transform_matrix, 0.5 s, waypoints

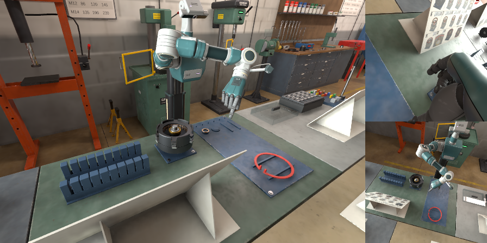R 589 -87 197, 0 0 -100, 48 -88 0, 58, tips 15 -3 125, 15 97 126, 6 44 74, -10 41 66, -21 40 59. Base. Camera 1060 -623 524, -75 45 -49, 51 86 2
matrix: 0.875 0.484 0.004 0.589 0.484 -0.875 0.002 -0.087 0.005 0.000 -1.000 0.197; gripper: 0.058; thumb: 0.015 -0.003 0.125; index: 0.015 0.097 0.126; middle: 0.006 0.044 0.074; ring: -0.010 0.041 0.066; little: -0.021 0.040 0.059
base: 0.000 0.000 0.000

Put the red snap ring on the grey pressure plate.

matrix: 0.817 0.577 0.003 0.607 0.577 -0.817 0.004 -0.086 0.005 -0.001 -1.000 0.183; gripper: 0.063; thumb: 0.015 -0.002 0.124; index: 0.015 0.100 0.125
